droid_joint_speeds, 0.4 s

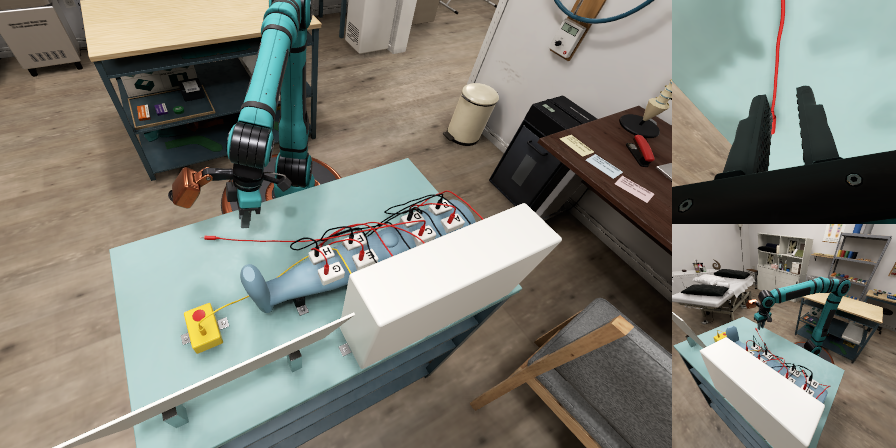R joints 49 -10 112 -10 71 70, 373 -414 943, -5 -20 -98, 90 -44 4, 21. Base. Camera 899 -668 1651, -40 47 -79, 69 72 7

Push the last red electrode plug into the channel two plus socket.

[0.34, 0.16, -0.07, 0.01, 0.04, 0.14, 0.81, 0.000, 0.000, 0.000]
